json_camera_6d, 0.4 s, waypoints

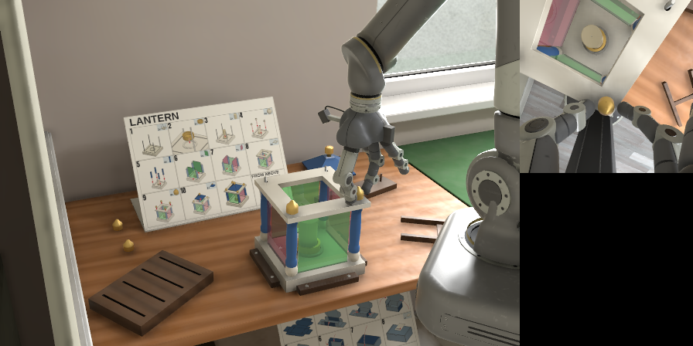R 202 32 1272, 1 90 44, 67 -33 66, 31, tips 0 -28 176, 30 121 160, 0 26 178, -30 122 159. Base. Camera 793, -1 -90 -44
{"arm": {"position": [0.202, 0.032, 1.272], "rotation": [-0.739, -0.294, 0.606, 0.674, -0.330, 0.661], "gripper": 0.031, "thumb": [0.000, -0.028, 0.176], "index": [0.030, 0.121, 0.160], "middle": [0.000, 0.026, 0.178], "ring": [-0.030, 0.122, 0.159]}, "base": [0.000, 0.000, 0.000]}

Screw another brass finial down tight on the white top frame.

{"arm": {"position": [0.203, 0.031, 1.273], "rotation": [-0.998, 0.030, -0.050, -0.058, -0.439, 0.896], "gripper": 0.031, "thumb": [0.000, -0.028, 0.176], "index": [0.030, 0.126, 0.156], "middle": [0.000, 0.026, 0.178], "ring": [-0.030, 0.125, 0.157]}, "base": [0.000, 0.000, 0.000]}
